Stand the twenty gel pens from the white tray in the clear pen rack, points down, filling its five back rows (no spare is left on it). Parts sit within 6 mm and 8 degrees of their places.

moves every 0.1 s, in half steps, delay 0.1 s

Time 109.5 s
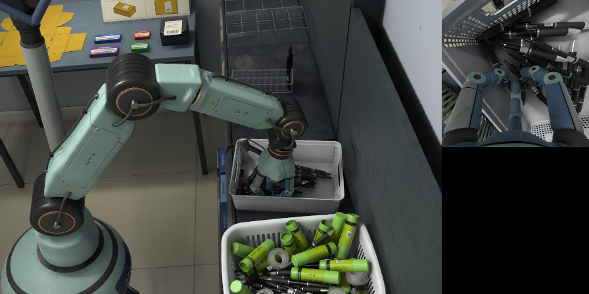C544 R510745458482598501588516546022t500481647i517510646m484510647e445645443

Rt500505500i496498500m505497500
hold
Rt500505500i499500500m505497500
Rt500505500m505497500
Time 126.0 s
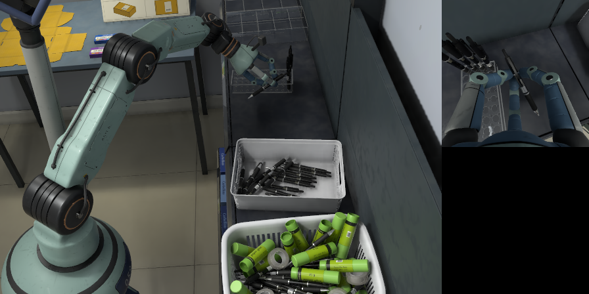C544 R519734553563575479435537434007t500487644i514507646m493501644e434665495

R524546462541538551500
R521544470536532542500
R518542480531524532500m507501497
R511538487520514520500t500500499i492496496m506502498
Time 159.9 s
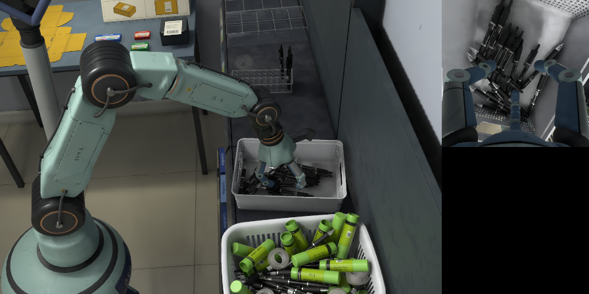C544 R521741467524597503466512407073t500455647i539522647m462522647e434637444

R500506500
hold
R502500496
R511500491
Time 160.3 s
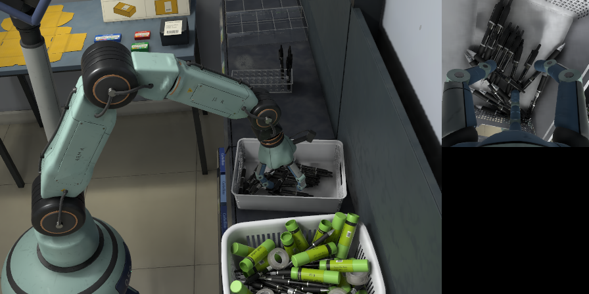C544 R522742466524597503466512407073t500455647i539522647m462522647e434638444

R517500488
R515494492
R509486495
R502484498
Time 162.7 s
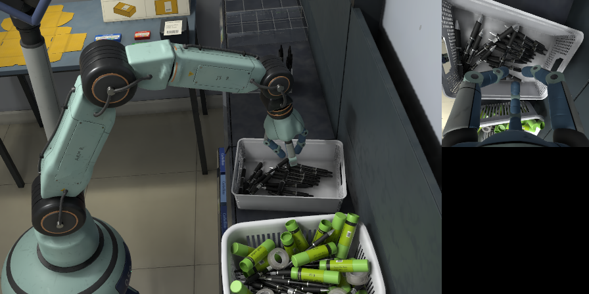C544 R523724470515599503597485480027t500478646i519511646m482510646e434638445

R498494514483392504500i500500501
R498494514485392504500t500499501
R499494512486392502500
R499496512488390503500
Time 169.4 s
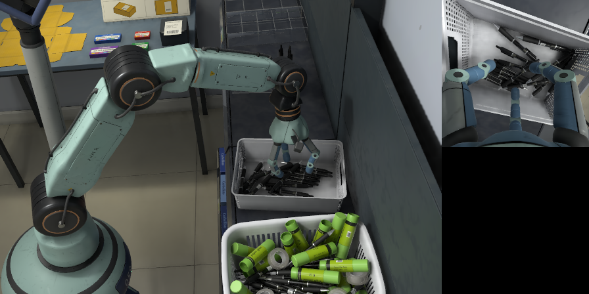C544 R524730468503599483407509535056t500457647i528517647m471517647e443644450

R499476506502512498500t500512500i491494500m510494500
R497480510504518498500t500512500i496497500m505497500
R494486513506524497500t500512500i496498500m504498500
R494490515506530497500t500502499i496498499m504497498
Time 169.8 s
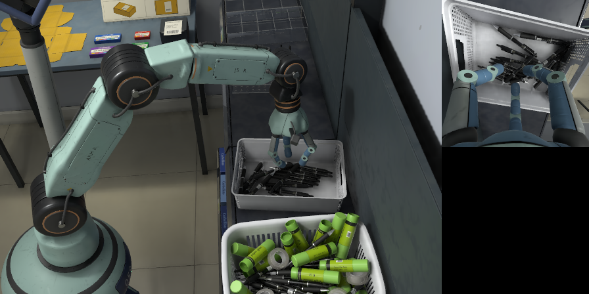C544 R523725470503599486412509547034t500472647i521512647m479512647e442644450

R494490517506532497500t500504498i491495497m509495497
R496492518506534497500t500502499i499499499m502499499
R496492518506534497500t500506499i497498498m504498498
R494492517506534497500t500508498i495497497m506497497
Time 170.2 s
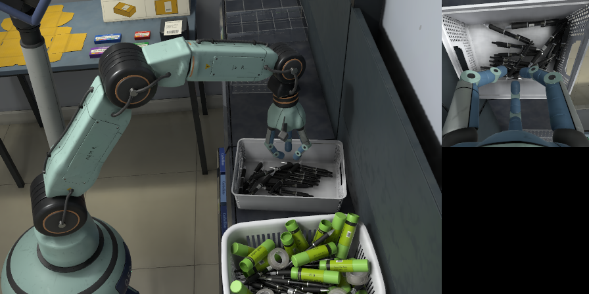C544 R522723473502599489427509568024t500476645i516509645m484509645e441643451

R494492517508534499500t500501501i503502501m497502501
R494492517508534499500t500498501i501501501m498501501
R496492518506534499500t500501500i498499500m501499500
R494492517506532499500t500499501i503502502m496502502
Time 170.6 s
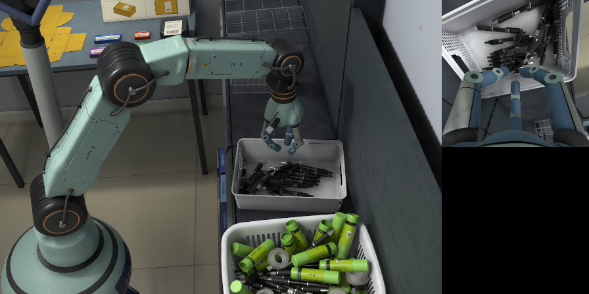C544 R521721477501600494447506585022t500478646i515509645m485509645e440643451

R494494517506534499500t500500501
R494492515506534501500
R496492516506528501500
R496496514506524501500
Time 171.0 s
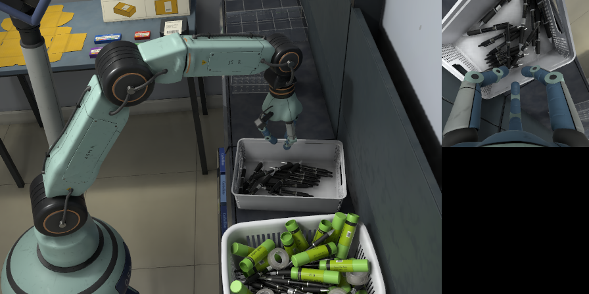C544 R520720481501600498469502595027t500478647i518511647m481511647e440642451

R497498510504518500500
R497498506502510500500
hold
hold
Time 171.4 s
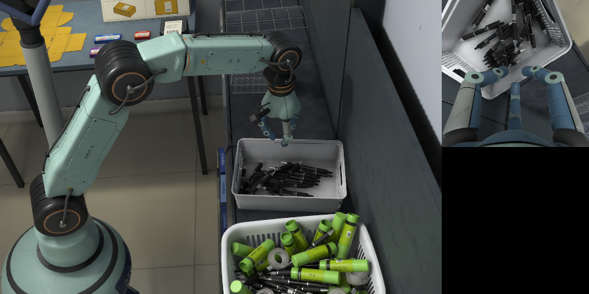C544 R519719483500600500478500597027t500478647i519511647m481511647e439642451

hold
R492510497498502500500t500502499i497498499m503498499
R482524496496504500500t500505498i493496497m507496497
R471542493494506499500t500501499i498499499m502499499
R459558489490506499500t500504499i496497498m505497498
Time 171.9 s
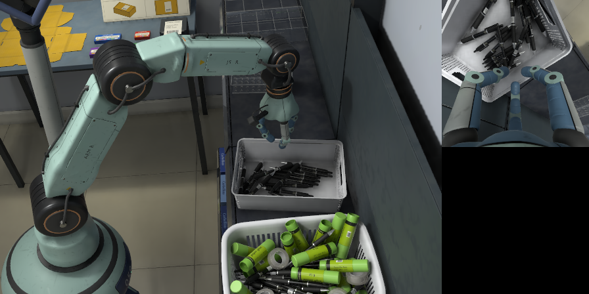C544 R516723482500600498480502598020t500481645i515509645m485509645e438641451

R455568489490506499500t500499502i502501502m498501502
R459570489490506497500t500501500i499499500m501499500
R471562493t500504499i495497498m505497498
R484550496498500500500t500500501i502501501m498501501
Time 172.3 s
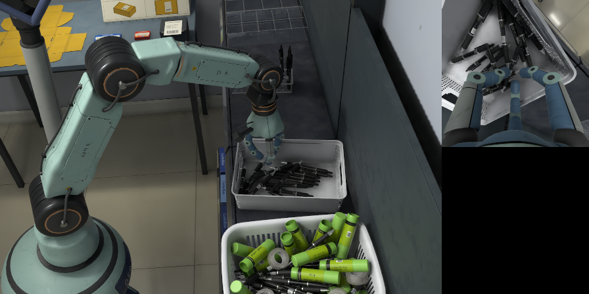C544 R508738480502600491484509598019t500482646i515508646m485508646e435640452

R500536498504492502500
R512522501508482503500t500497501
R516514502512476503500
R518510502512474503500
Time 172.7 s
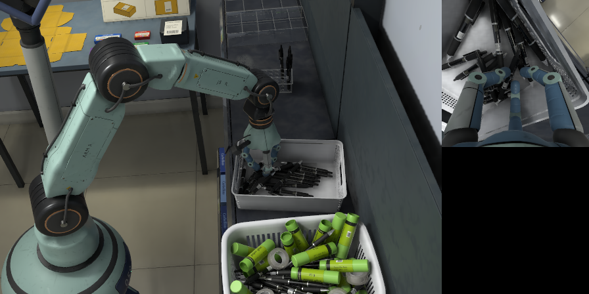C544 R508745480501600494476506597021t500481647i516509647m484509647e438641452

R514506500508482501500
R508506501504490500500
hold
Ri501502501
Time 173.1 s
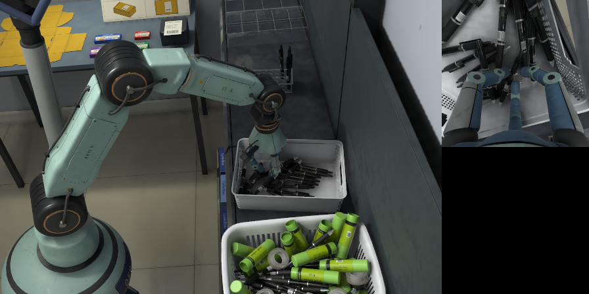C544 R511746480500600500464500593021t500481646i516508646m483509647e440642451

hold
hold
R500500500i502502501
R502498502
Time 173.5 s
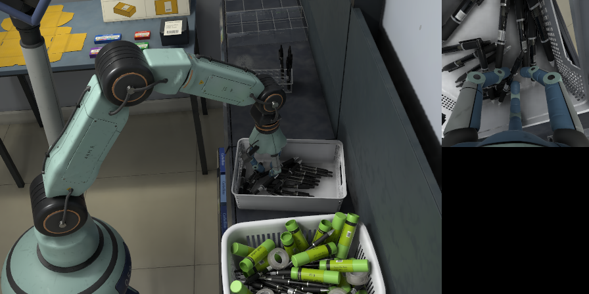C544 R511746480500600500464500593021t500481646i516509646m483509647e440642451

R508498505i502502501
R511500507
R509502505i499500500
R506504503i499499500
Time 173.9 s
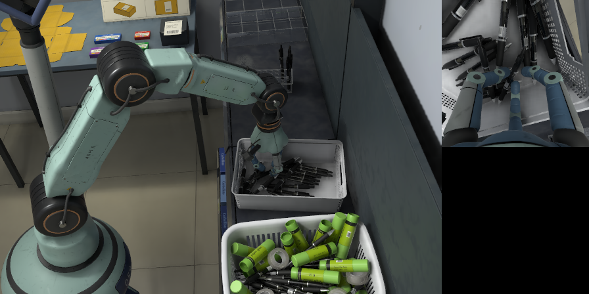C544 R512745481500600500464500593023t500481646i517511647m483509647e441643452

Rt500499501
R502504500502500500500
hold
R500504500
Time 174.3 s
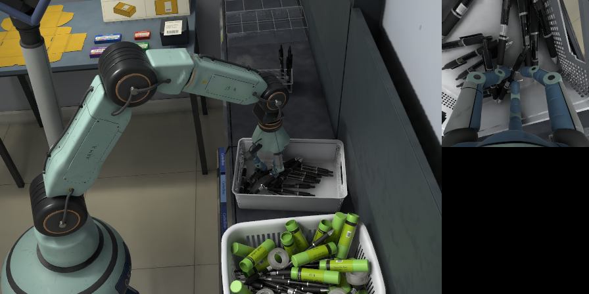C544 R513745481500600500464500593021t500482646i517510647m483509647e441643452

Rt500502501i496498500m503498500
Rt500504501i495497500m505498500
Rt500505500m505497500
Rt500499500i495497500m505497500
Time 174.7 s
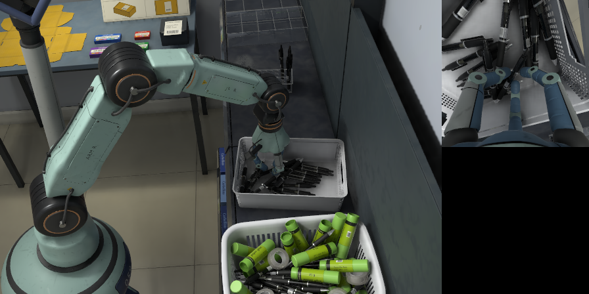C544 R513746481500600500464500593016t500483647i514508647m486508647e441643452

Ri499499499m505496499
Rm506496499
Rt500500499i501500499m505496499
Rt500506498i496497498m502498498
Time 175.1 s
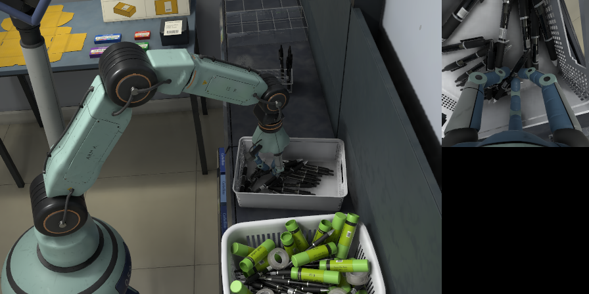C544 R513746481500600500464500593013t500481647i512507646m491506647e441644452

Rt500509496i491495496m505496496
Rt500511496i489493495m507495495
Ri492494496
R500494500i496494497m506494496
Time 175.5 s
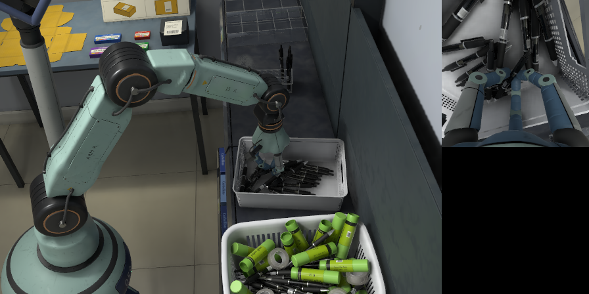C544 R513746481500600500464500593007t500483647i506506645m493506646e441644452

R500488500t500508496
R500468500m505493496
R502446502
R500428500
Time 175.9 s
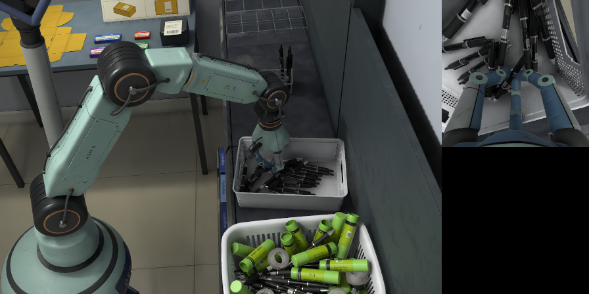C544 R513741481500600500464500593007t500483647i507506645m493505645e439642451

R500420500i497494497m504493496
R500430500
R500454500
R500478500t500509496i498494498m504493497
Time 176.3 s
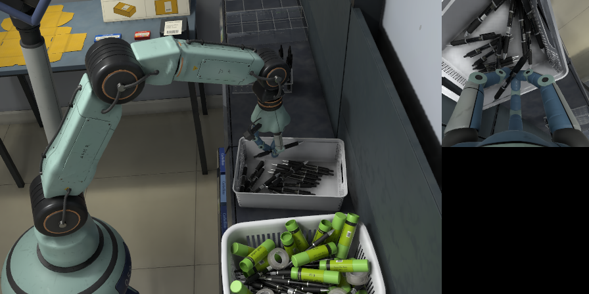C544 R512726481500600501464500593007t500482647i507505645m493505645e435639449

hold
hold
hold
R500500500
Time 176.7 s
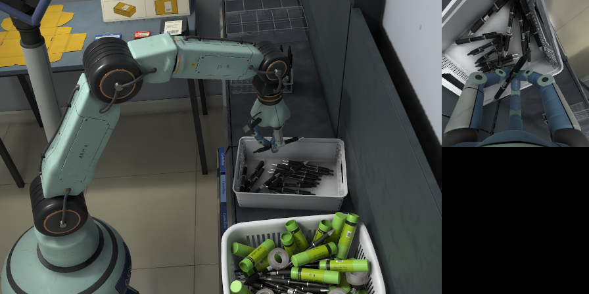C544 R513724481500600501464500593007t500482647i507505645m493504645e435639449

Rt500510496i498494498m503493497
R499498508494494497500
R500498518489484495500
R500496534479466488500
R500494552468450482500i499493498m502493497
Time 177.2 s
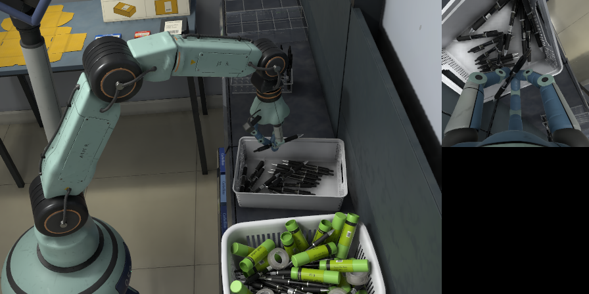C544 R513724483503600495456506590007t500482647i507505645m493504645e434639452

R500488568456438477500
R501486581451428472500
R502486587447424470500
R502486587445424468500
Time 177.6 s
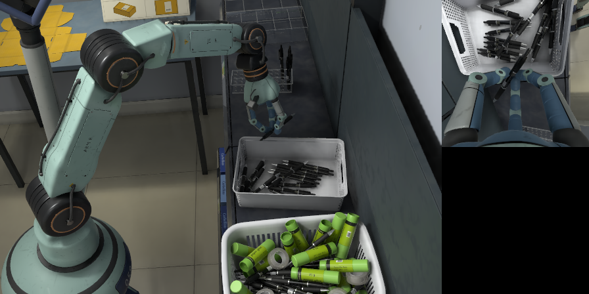C544 R514721498529591470425541551007t500482647i507504645m493504645e431641465

R502486587443426468500
R501490585441428469500
R503492585441430467500t500510496i493496496m507496496
R504492587441432467500
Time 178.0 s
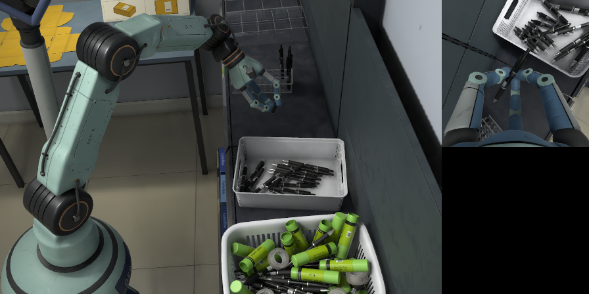C544 R516718516567564462427567484007t500482647i507504645m493504645e427644476

R504492587441432465500
R504494587441432465500
R504496589440434463500
R506498591442436461500
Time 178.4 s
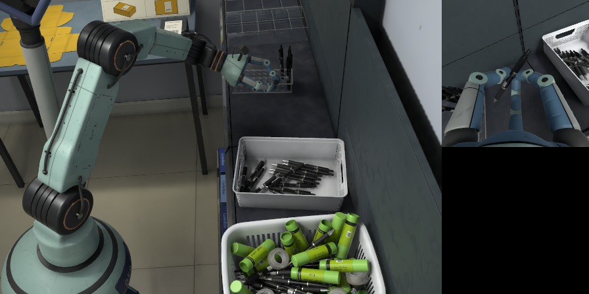C544 R518715536594531482467559426006t500483647i506505645m493505645e425648484

R508500593442436459500
R507502595444438458500
R506504587452444460500
R506506575460450463500
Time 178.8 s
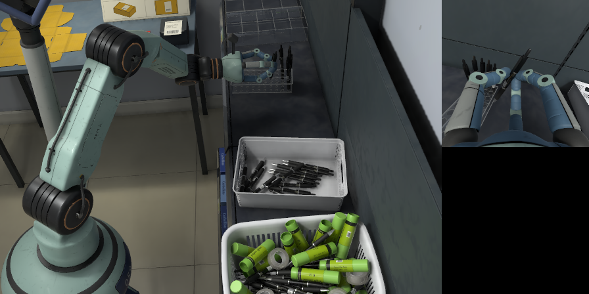C544 R519714558598502521520523405006t500483647i506505645m493505645e429655489

R504506555471462471500
R504504535482476480500
R504500517491488489500
hold
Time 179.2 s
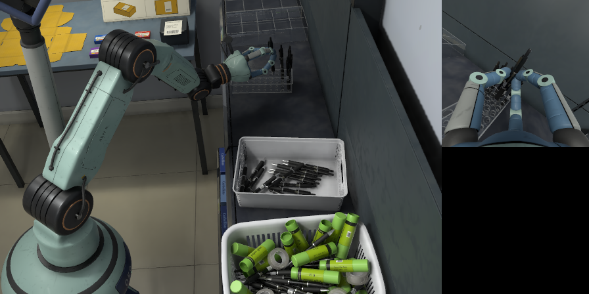C544 R519714570589491544544498410006t500483647i506505645m493505645e433658490

hold
Ri495494496m506494495
hold
hold
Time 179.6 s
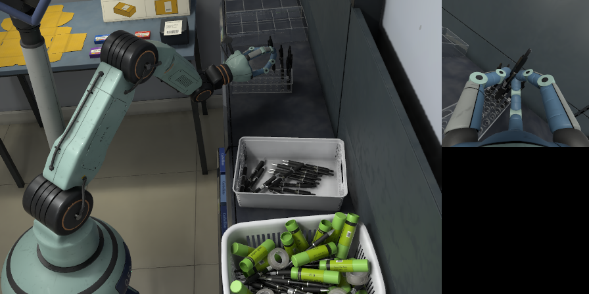C544 R519714570589490545545498411006t500483647i506505645m494505645e434658490

hold
hold
hold
R508502503
R517506508500498502500
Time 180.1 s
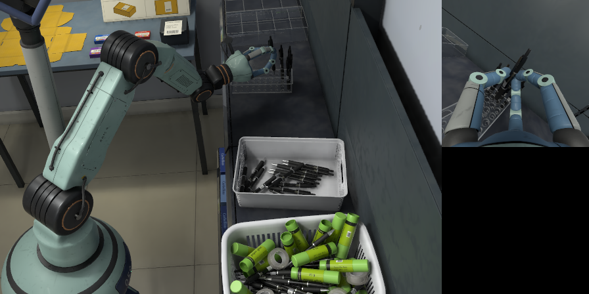C544 R520714570589490545545498411006t500483647i506505645m493505645e434659490

R526510515
R530514517502498500500
R525522515
R517526510500498500500
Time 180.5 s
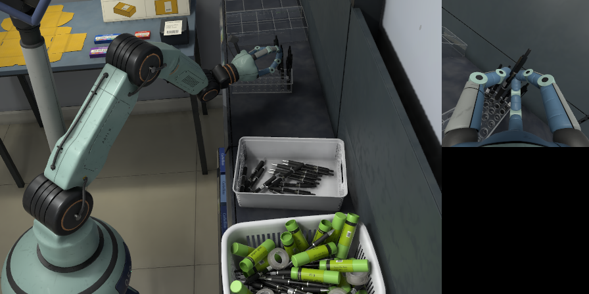C544 R525717573588490546546499411006t500483647i506505645m493505645e437664492

R509528505
R504528500500500502500
R504526502497500506500
R504520502495500508500
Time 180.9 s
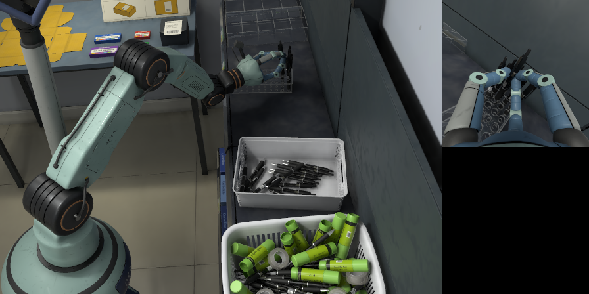C544 R527723574588492546546499411006t500483647i506505645m493505645e439667494

R504516502495500508500i495493496m505494496
R504516502495500508500
R502514502497500506500
R500510500
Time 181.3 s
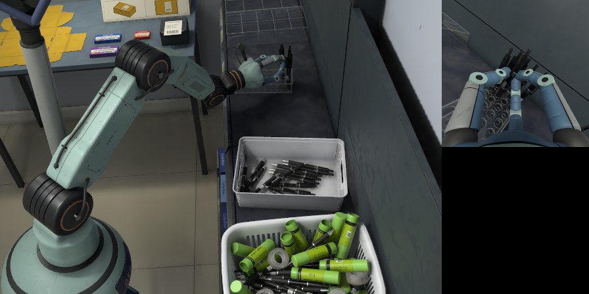C544 R528727575589498546546498411006t500483647i506505645m493505645e439668494

R500506500
hold
hold
hold
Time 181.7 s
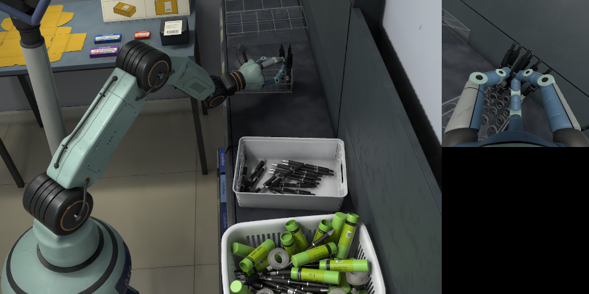C544 R528728575589498546546499411006t500483647i506505645m493505645e439668494

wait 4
R500498502t500505498i498497498m503497498
Rt500501500i499500500m501500500
R500498500t500498500i502501500m498501500
R500496500t500496500i504502500m496502500
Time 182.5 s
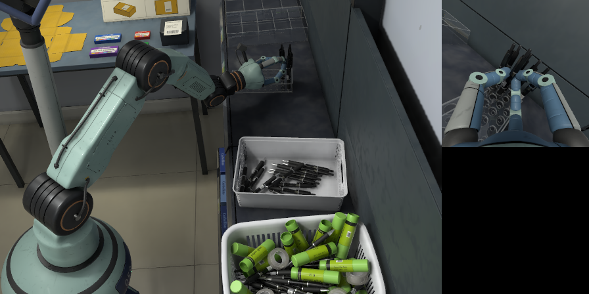C544 R528728575589498546546499411008t500482648i507506645m493505645e439668494

Rt500495499i509504500m492504500
R500498500t500495499i511504501m492504501
R500498500t500498499i508503501m493503501
Ri504502501m496502501
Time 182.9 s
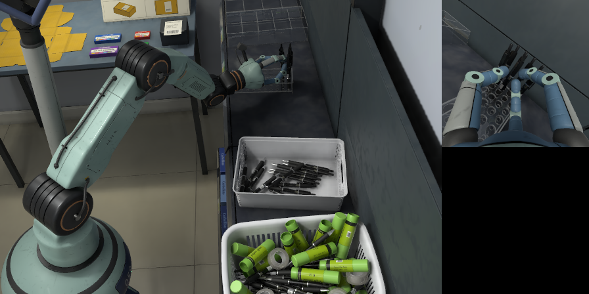C544 R528727575589498546546499411022t500477647i515509645m486509645e439668494

R500498500t500501500i501501501m497501501
Rt500503500
R496500498
R489500493
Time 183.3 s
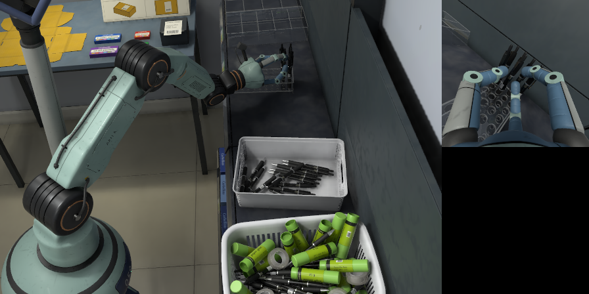C544 R528727575589498546546499411025t500478646i518510646m483510646e439667493

R479496486502502502500
R473492475504506504500
R471488456509518509500
R477484437515532514500
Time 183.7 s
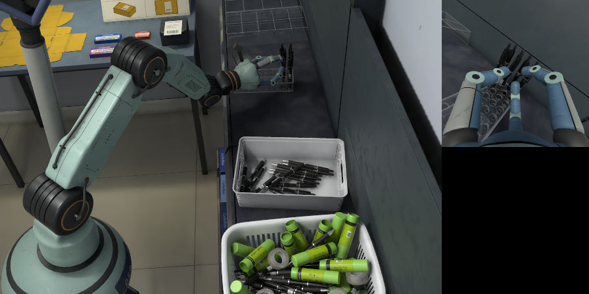C544 R523726570590500543543502410025t500479646i518510646m482510646e436662492

R489484418524548523500
R503486404531562530500
R507488400537570532500
R507490398542574535500
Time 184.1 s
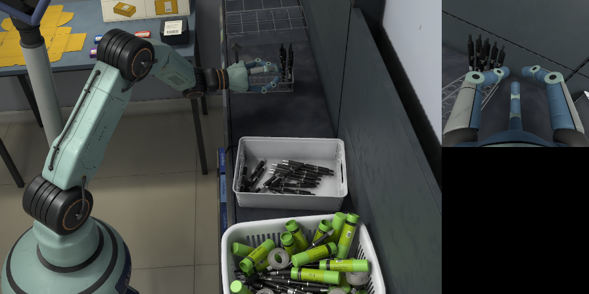C544 R522723551599512509506525403025t500480646i517511646m482510646e430656490

R507492402544572535500
R509492404546572535500
R508492406551572534500
R508492408553570534500
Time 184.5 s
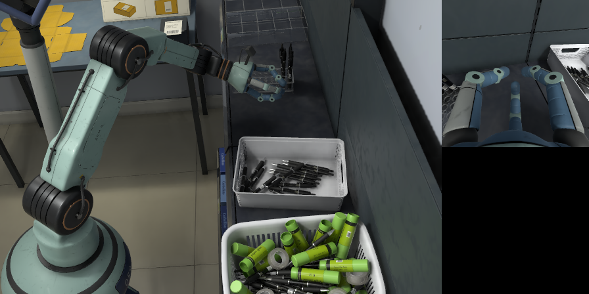C544 R522722528586540468450549428025t500480646i517511646m482510646e430652485

R510490411554568536500
R510490411556568536500
R510492411555566534500
R510492409557566534500
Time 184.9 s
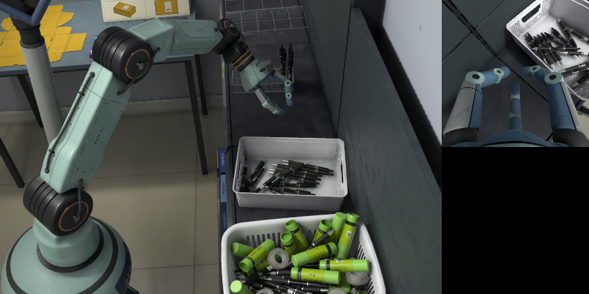C544 R523722509550575457414549485025t500480646i517511646m482510646e436648474

R510494411557564534500
R510492413557562532500
R509492420553556530500
R506490432545548525500
